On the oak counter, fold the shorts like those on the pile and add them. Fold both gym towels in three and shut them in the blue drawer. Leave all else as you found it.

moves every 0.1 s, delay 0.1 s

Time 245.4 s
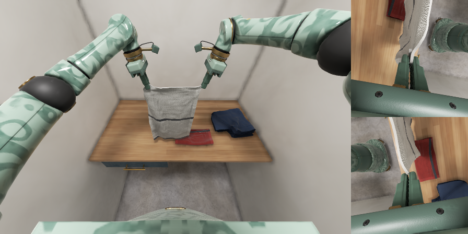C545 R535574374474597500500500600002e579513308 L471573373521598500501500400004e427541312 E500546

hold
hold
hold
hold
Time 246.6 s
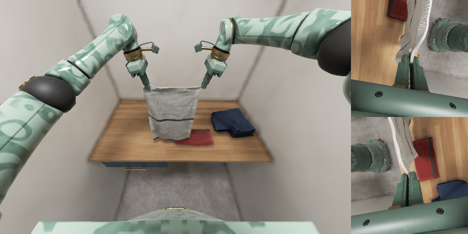C545 R535574374474597500500500600002e579513308 L471573373521598500501500400004e427541312 E500546

hold
hold
hold
hold
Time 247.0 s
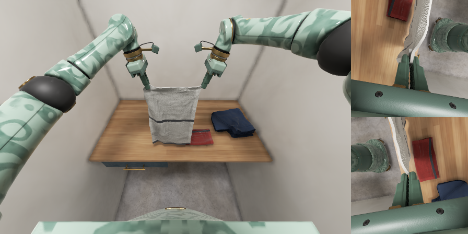C545 R535574374474597500500500600002e579513308 L471573373521598500501500400004e427541312 E500546

hold
hold
hold
hold
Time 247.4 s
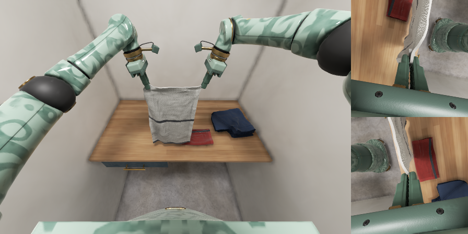C545 R535574374474597500500500600002e579513308 L471573373521598500501500400004e427541312 E500546

hold
hold
hold
hold
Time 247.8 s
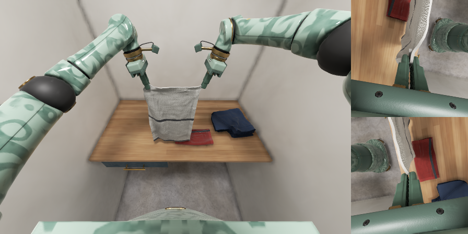C545 R535574374474597500500500600002e579513308 L471573373521598500501500400004e427541312 E500546

hold
hold
hold
hold
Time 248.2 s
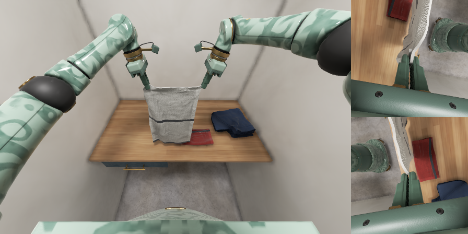C545 R535574374474597500500500600002e579513308 L471573373521598500501500400004e427541312 E500546

hold
hold
hold
hold
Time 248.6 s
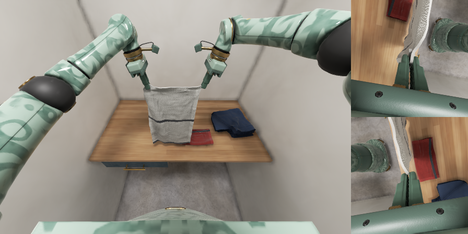C545 R535574374474597500500500600002e579513308 L471573373521598500501500400004e427541312 E500546

hold
hold
hold
hold
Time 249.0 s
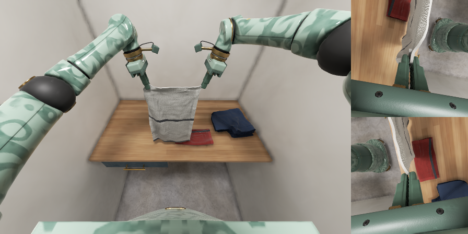C545 R535574374474597500500500600002e579513308 L471573373521598500501500400004e427541312 E500546

R495499493 L495499493
R490500487 L490499487
R486499484 L486499484
R485499483 L486500483
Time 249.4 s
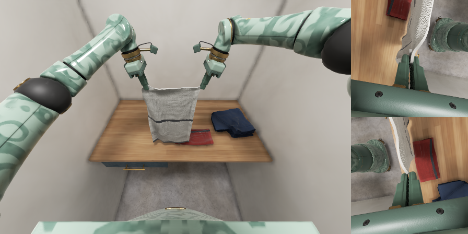C545 R532574371474597500500500600002e580512307 L469573371521598500501500400004e422542311 E500546

R485499482 L486500482
R485500481 L485500482
R484500479 L484499480
R483500478 L482500478
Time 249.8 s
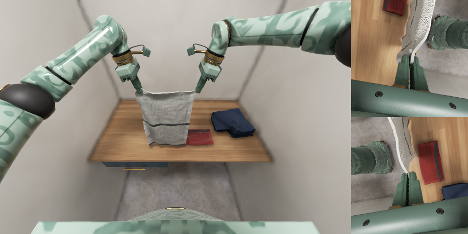C545 R525574363474597500500500600002e582508305 L462573363521598500501500400004e409544306 E500546

R481500476 L481500477500501499500
R480501475 L480500476
R479501474500500499500 L479500474
R478502473 L478501473
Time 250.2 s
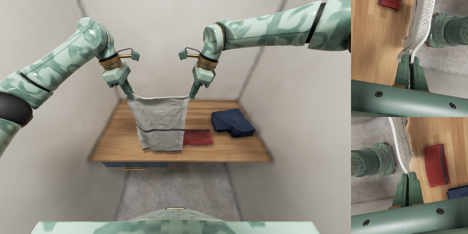C545 R517574353474597500500500600002e582505303 L454573353522598501500501400004e397546299 E500546

R477502472 L477501472
R477503470 L476502471500501499500
R476506469 L475505469
R475509469 L474508468499500498500
